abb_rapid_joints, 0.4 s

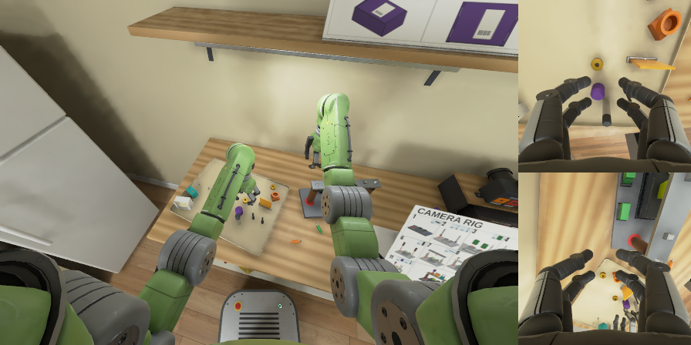R joints 3 24 54 35 121 147 -71, 618 -229 1037, 0 1 -100, -99 -14 -1, 32, tips 19 -24 146, 18 24 147, -18 24 146, -18 -24 146. L joints -18 -13 85 26 42 -122 126, 502 59 936, 0 0 -100, -42 -91 0, 39, tips 18 27 147, 18 -28 147, -18 -28 147, -18 28 147. Torso joints 773. Base. Head 0 52. Camera 109 -1 1613, 61 0 -79, 0 -100 0
T_ROB_R: MoveAbsJ [3.4,23.7,54.3,34.7,120.9,147.2,-70.8], vmax, fine, tool0;
T_ROB_R: g_MoveTo 32.1;
T_ROB_R: Set_thumb [18.9,-23.9,146.4];
T_ROB_R: Set_index [18.4,24.3,146.5];
T_ROB_R: Set_middle [-18.4,24.5,146.3];
T_ROB_R: Set_ring [-18.4,-23.7,146.4];
T_ROB_L: MoveAbsJ [-18.1,-12.6,85.0,26.2,42.4,-122.3,125.5], vmax, fine, tool0;
T_ROB_L: g_MoveTo 38.9;
T_ROB_L: Set_thumb [18.1,27.3,146.6];
T_ROB_L: Set_index [18.4,-27.6,146.5];
T_ROB_L: Set_middle [-18.4,-28.2,146.7];
T_ROB_L: Set_ring [-18.4,28.2,146.9];
Set_torso [773.4];
Set_base [0.0,0.0,0.0];
Set_head [0.0,52.1];

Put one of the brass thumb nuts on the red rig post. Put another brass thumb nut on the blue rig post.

T_ROB_R: MoveAbsJ [-6.7,19.5,50.1,36.1,130.7,133.6,-57.8], vmax, fine, tool0;
T_ROB_R: g_MoveTo 16.8;
T_ROB_R: Set_thumb [18.9,-15.5,144.6];
T_ROB_R: Set_index [18.4,11.0,143.6];
T_ROB_R: Set_middle [-18.4,12.2,143.4];
T_ROB_R: Set_ring [-18.4,-11.5,143.5];
T_ROB_L: MoveAbsJ [-16.5,-8.8,74.7,31.4,40.6,-119.5,122.3], vmax, fine, tool0;
T_ROB_L: g_MoveTo 14.6;
T_ROB_L: Set_thumb [18.1,12.6,142.5];
T_ROB_L: Set_index [18.4,-7.1,140.3];
T_ROB_L: Set_middle [-18.4,-7.0,140.5];
T_ROB_L: Set_ring [-18.4,7.1,140.5];
Set_torso [769.8];
Set_base [0.1,0.3,0.0];
